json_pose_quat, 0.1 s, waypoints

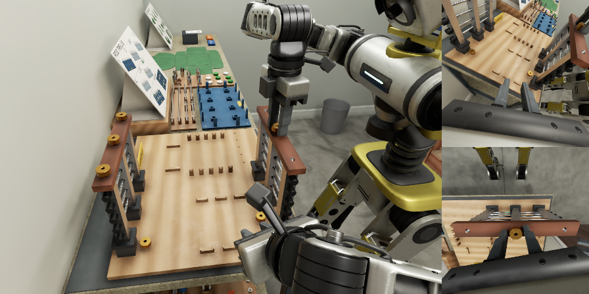R 350 63 1101, 0 0 -100, -22 98 0, 34. L 443 280 1026, 13 -77 -63, -96 -24 10, 24. Base. Camera 538 584 1419, -10 -82 -57, -99 12 -1
{"right": {"position": [0.350, 0.063, 1.101], "rotation": [0.002, -0.109, 0.994, 0.001], "gripper": 0.034}, "left": {"position": [0.443, 0.280, 1.026], "rotation": [0.299, 0.724, -0.538, 0.311], "gripper": 0.024}, "base": [0.000, 0.000, 0.000]}

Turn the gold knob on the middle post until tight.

{"right": {"rotation": [0.002, -0.130, 0.992, 0.000]}, "left": {"position": [0.442, 0.280, 1.026], "rotation": [0.301, 0.722, -0.538, 0.314]}}
